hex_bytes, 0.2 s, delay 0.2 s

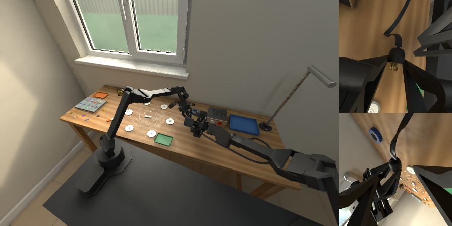R 150 576 548, -27 55 79, -27 75 -61, 66. L 133 600 590, 31 81 -49, -41 -35 -84, 26. Camera 1512, 0 68 73, 100 0 0

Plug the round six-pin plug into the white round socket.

800800800800800800000800800800800800800A88
